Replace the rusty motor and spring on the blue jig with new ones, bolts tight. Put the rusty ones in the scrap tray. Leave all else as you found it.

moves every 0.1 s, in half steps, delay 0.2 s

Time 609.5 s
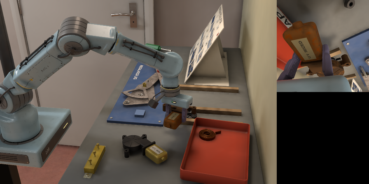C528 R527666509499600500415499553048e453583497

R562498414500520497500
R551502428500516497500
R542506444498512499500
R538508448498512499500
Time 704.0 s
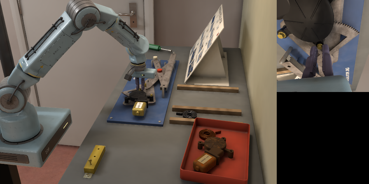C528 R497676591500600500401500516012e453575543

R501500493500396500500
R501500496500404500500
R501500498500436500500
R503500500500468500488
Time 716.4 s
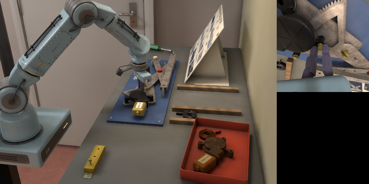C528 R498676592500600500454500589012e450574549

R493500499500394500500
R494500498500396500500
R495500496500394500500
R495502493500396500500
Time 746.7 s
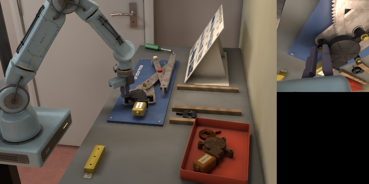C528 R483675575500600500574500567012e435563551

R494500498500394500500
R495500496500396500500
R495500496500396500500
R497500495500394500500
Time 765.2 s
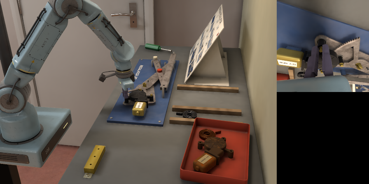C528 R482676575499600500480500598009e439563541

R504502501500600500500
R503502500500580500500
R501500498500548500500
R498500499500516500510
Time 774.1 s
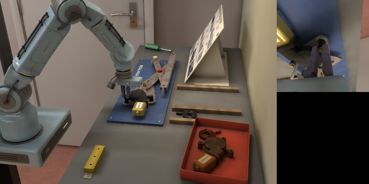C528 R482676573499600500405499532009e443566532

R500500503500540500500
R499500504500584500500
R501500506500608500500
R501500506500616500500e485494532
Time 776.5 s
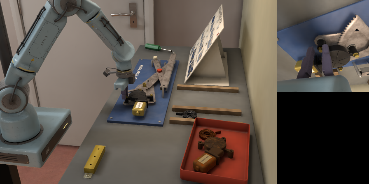C528 R482676575499600501509500600019e438563543

R497500495500396500500
R498500493500396500500
R502500491500396500500
R502500494500420500500
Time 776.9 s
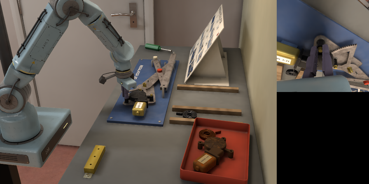C528 R481676574499600500434499575011e441565535

R502500497500454500488
R501502498500480500500
hold
hold
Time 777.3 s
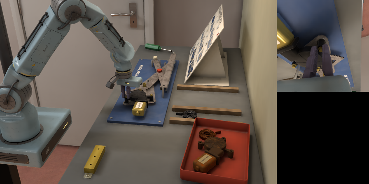C528 R481676573499600500406499535010e443566532

hold
hold
hold
R500502500500534500500
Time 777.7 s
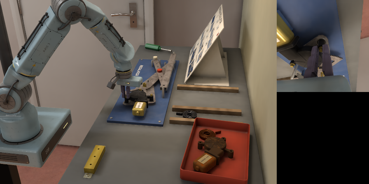C528 R482676573499600500405499532009e443566531

R500502503500582500500
R499502504500610500500
R501502506500616500500
R502502504500620500500
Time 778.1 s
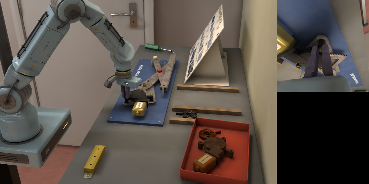C528 R481676574499600500418499558009e442565534

R502502504500620500500e489496534
R503502502500618500500
R503502502500618500500
R504502501500608500500
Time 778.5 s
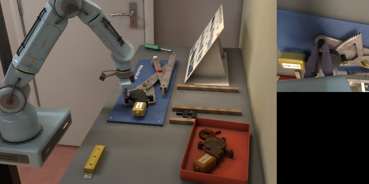C528 R482676575499600500505500600009e438563544

R503502500500594500500
R501502498500562500500
R500502500500526500510
hold
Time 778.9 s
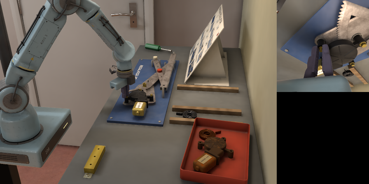C528 R483676575500600500572500570009e436563550

hold
R497500500500472500500
R494500501500430500500
R494500501500402500492
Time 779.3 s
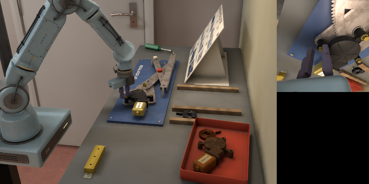C528 R483676575500600500574500568019e436563550

R496500499500394500500
R495500496500394500500
R495500496500394500500
R495500496500396500500e515506461
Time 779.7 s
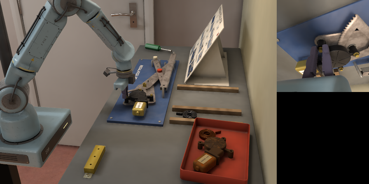C528 R482676575499600500510500599011e438563543

R497500495500394500500
R499500492500394500500
R501500493501394498500
R502500494501418498500
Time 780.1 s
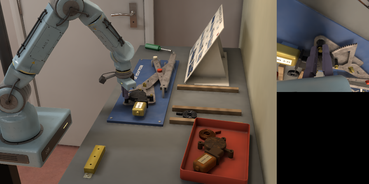C528 R481676574499600500436499577011e442565535

R502500497500450500488
R501502498500478500500
R501502498500492500500
hold
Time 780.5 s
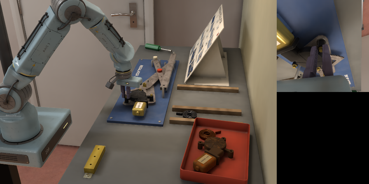C528 R481676573499600500406499534009e443566531

hold
R502502501500532500500
R500502503500578500500
R501502506500606500500
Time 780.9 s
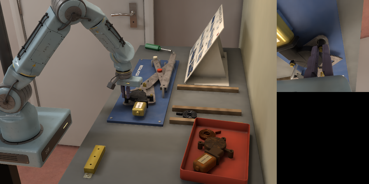C528 R482676573499600501405499532009e443566531

R501502506500616500500
R502502504500620500500
R503502505500620500500
R505502504500618500500
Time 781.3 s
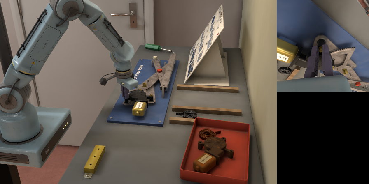C528 R481676574500600500448499586009e440564538

R503502502500618500500
R504502501500612500500e491500528
R503502500500596500500
R503502500500566500500
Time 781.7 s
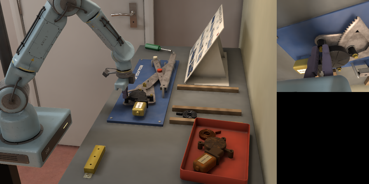C528 R483676575500600500544500590009e437563548

R500502500502530501500
R498502499502508501510
hold
R497502500500476500500
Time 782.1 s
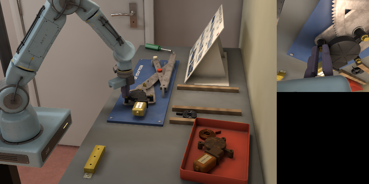C528 R483676575500600500575500566009e436563550

R496500502500432500500
R494500501499404502500
R494500498500394500492
R494500498500394500500
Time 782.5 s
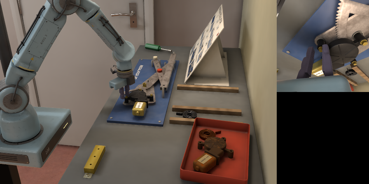C528 R483676576500600500559500581019e437563548

R495500496500394500500
R497500495500394500500
R497500495500394500500
R498500493500394500500
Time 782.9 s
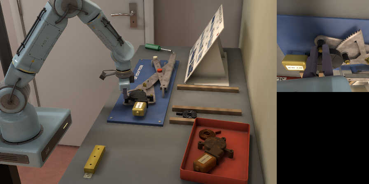C528 R482676575500600500483500599011e439564541

R501500493500394500500
R502500494500414500500
R502502497500448500500e511508476
R501502498500476500488
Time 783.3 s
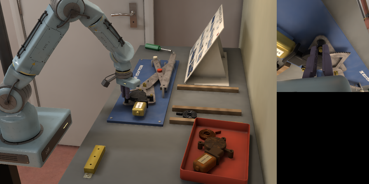C528 R481676573499600500413499549011e442565533

R501500498500492500500
hold
hold
hold
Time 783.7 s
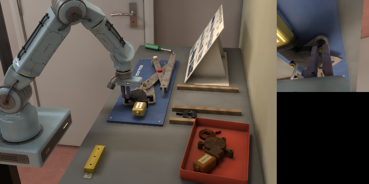C528 R482676573499600500405499532009e444566531

hold
hold
hold
R499500502500548500500
R499500504500596500500
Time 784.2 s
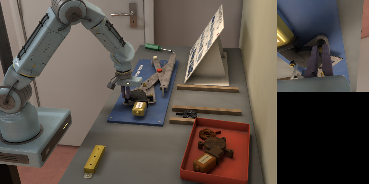C528 R482676573499600500405499533009e444566531

R501500506500614500500
R501500506500618500500
R502500504500618500500
R502500504500618500500
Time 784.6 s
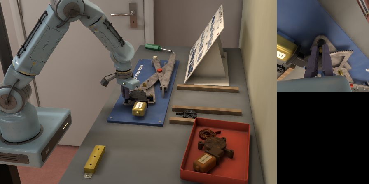C528 R481676574499600500438499579009e441565536

R503500502500616500500
R503500502500616500500
R504500501500604500500
R503500500500584500500
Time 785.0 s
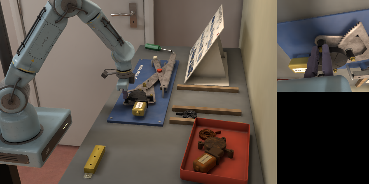C528 R482676575499600500533500594009e437563547

R501500498500550500500
R498500499500518500510
hold
R498500499500494500500
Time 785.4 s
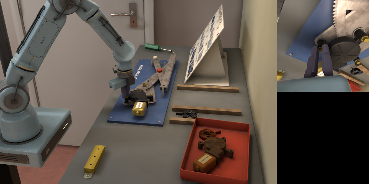C528 R483676575500600500575500566009e436563551

R497500500500458500500
R494500501500416500500
R494500501500396500492e517502462
R494500498500394500500
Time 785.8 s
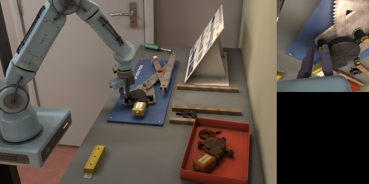C528 R483676575500600500560500580019e437563548

R495500496500396500500
R495500496500394500500
R497500495500394500500
R497500495500396500500
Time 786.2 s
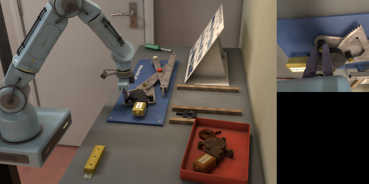C528 R482676575499600500485499599011e440564540

R499500494500396500500
R501500493500398500500
R502502494501428498500
R502502497501460498488
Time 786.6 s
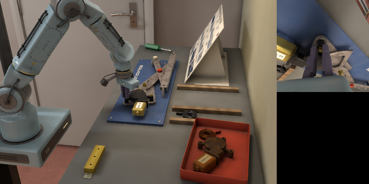C528 R481676574499600500418499558011e443565533

R501500498500482500500
hold
hold
hold
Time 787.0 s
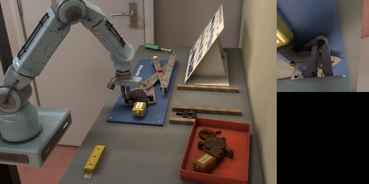C528 R482676573499600501405499533009e443566531

hold
hold
hold
R500500500500540500500
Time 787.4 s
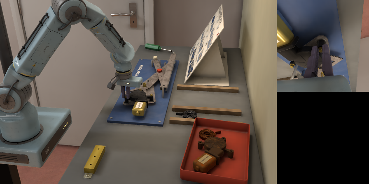C528 R482676573499600501405499533009e443566531

R500500503500572500500
R499500502500554500500
R500500500
hold
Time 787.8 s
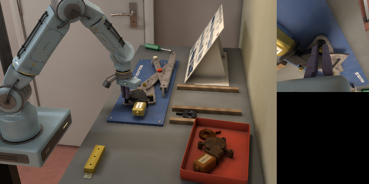C528 R481676574499600501420499560009e442565534

hold
R500500500500538500500
R500500503500572500500
R500500503500554500500
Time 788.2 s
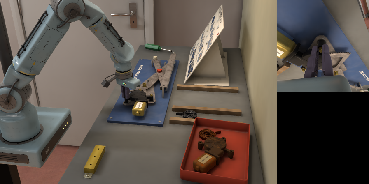C528 R481676574499600501425499566009e442565534

R500500500
hold
hold
R502500501500540500500e498500506
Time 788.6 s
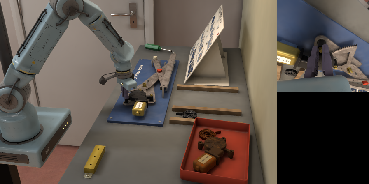C528 R481676574500600500448500586009e440564538

R500500503500572500500
R502500501500552500500
hold
hold
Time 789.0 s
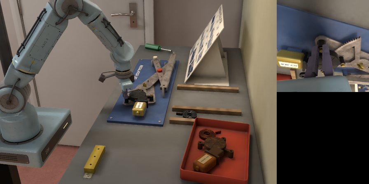C528 R481676575500600500480500598008e439564541

R502500501500540500500
R503500502502576501500
R503500502500572503500
R503500502499552502500
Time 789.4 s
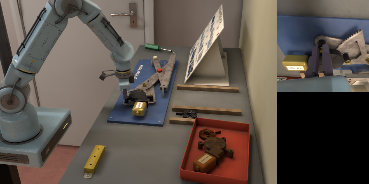C528 R482676575500600500501500600008e439563542

R502500501500528500500
R500500500500510500500
hold
hold
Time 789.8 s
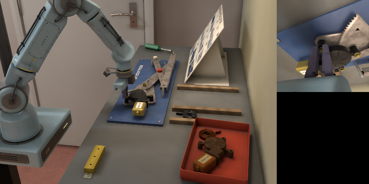C528 R482676575500600500532500595008e438563546

R503500500500542500500
R504500501500576500500
R504500501500574500500
R503500500502554501500
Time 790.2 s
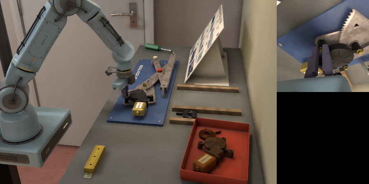C528 R483676575500600500557500582009e437563548

R501500498500528500500
R500500497500510500500
hold
hold
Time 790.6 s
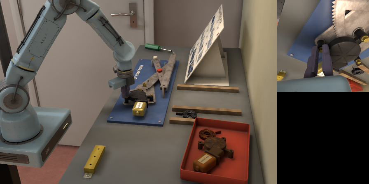C528 R483676576499600500575500566009e436563551

R498500499500500500510
hold
R498498499
R500494500
R501480498
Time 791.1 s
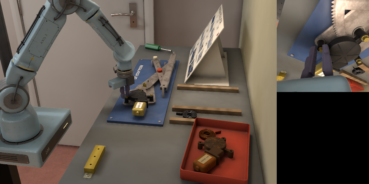C528 R483676576500600500576500565019e436563551

R505460497500498500492
R519456492500484500540
R541474484500456500540
R555492475500430500540
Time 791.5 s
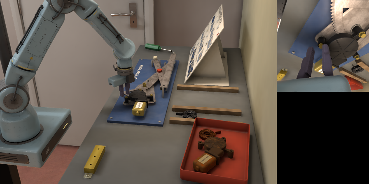C528 R484671575499600500575500567016e433561548

R558498472500414500540
R561500471500408500540
R565500469501408498528
R567500469501410498500
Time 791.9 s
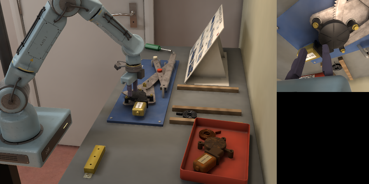C528 R494668570499600500537500593044e439564543

R567500469500410500500e547536453
R567502469500410500500e545540452
R566502468500412500500e543544452
R563500471500412497500e540544458
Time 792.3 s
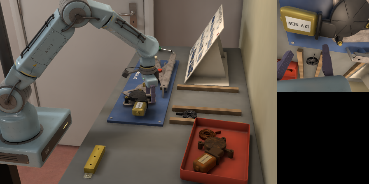C528 R511668563499600500461499592072e451573530

R562500472501414498500
R559500473500416500500
R553502475500414500500
R544504479501412498500
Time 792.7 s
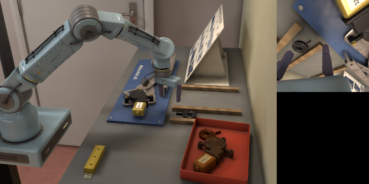C528 R525668556499600501413499548072e460583522

R544512479501424498500
R550522475500442500500
R540532481500466500500
R523538490
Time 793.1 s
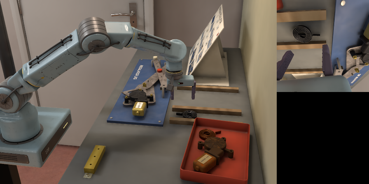C528 R534669552499600501400499496072e464590520

R510526497500498497500
R503512500
R500502500500500500500
hold
